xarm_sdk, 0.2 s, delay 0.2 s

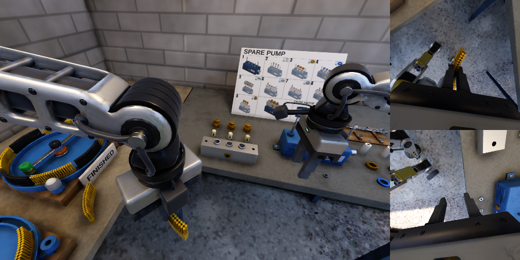R 332 -328 118, -5 2 -100, 92 -39 -5, 42. L 275 0 141, 0 1 -100, 42 -91 0, 8. Base. Camera 123 -18 445, 76 -16 -63, -20 -98 0
right.set_servo_cartesian([332.0, -328.3, 117.8, -177.0, 0.0, 67.1])
right.set_gripper_position(325)
left.set_servo_cartesian([275.4, 0.2, 141.2, -179.8, -0.3, 24.6])
left.set_gripper_position(62)
base.move(0.0, 0.0, 0.0)

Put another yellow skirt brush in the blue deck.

right.set_servo_cartesian([333.1, -327.5, 117.8, -177.0, 0.0, 67.6])
left.set_servo_cartesian([275.9, 0.3, 141.1, -179.8, -0.3, 24.6])
left.set_gripper_position(0)
base.move(11.2, 0.2, 6.3)
